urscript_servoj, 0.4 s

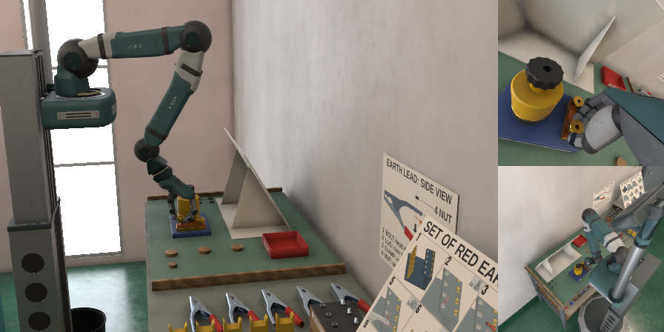R joints 13 75 137 -61 11, 331 -41 71, -9 14 -99, 92 -37 -13, 21, tips 15 29 124, 24 65 125, 6 65 125. Torso joints 875. Base. Camera 204 -1802 685, 19 95 -25, 98 -19 -1
servoj([0.2269, 1.3036, 2.3893, -1.0703, 0.1890])
rq_move(199)
set_thumb([0.015, 0.029, 0.124])
set_index([0.024, 0.065, 0.125])
set_middle([0.006, 0.065, 0.125])
set_torso([0.875])
set_base([0.000, 0.000, 0.0000])

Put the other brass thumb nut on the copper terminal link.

servoj([0.2273, 1.3177, 2.3792, -1.0755, 0.1889])
rq_move(201)
set_thumb([0.015, 0.027, 0.124])
set_index([0.024, 0.066, 0.125])
set_middle([0.006, 0.066, 0.125])
set_base([0.000, 0.000, -0.0001])
